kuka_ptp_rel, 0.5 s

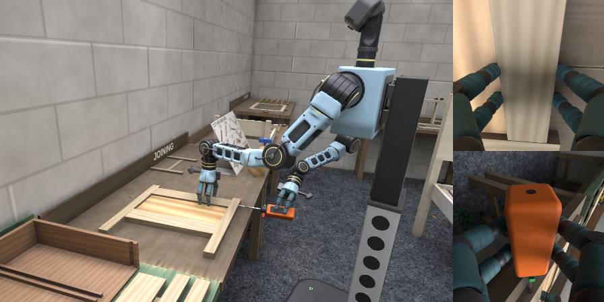R joints 6 11 -67 85 53 -33 -65, 234 177 792, -3 82 -58, -20 56 80, 34, tips 18 -23 129, 19 27 131, -19 28 131, -19 -23 129. L joints 27 12 -11 64 12 -90 113, 516 289 804, -2 7 -100, 32 -95 -8, 52, tips 19 33 130, 19 -36 131, -19 -36 131, -19 33 131. Torso joints 796. Base. Camera -151 1181 1376, 52 -80 -31, -83 -56 4

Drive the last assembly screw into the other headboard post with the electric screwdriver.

R: PTP_REL {A1 0.30, A2 -0.17, A3 0.03, A4 -0.30, A5 0.32, A6 -0.07, A7 -0.15}
R: GRIP(19.4)
L: PTP_REL {A1 0.00, A2 0.04, A3 0.31, A4 -0.08, A5 0.42, A6 0.05, A7 -0.31}
L: GRIP(37.5)
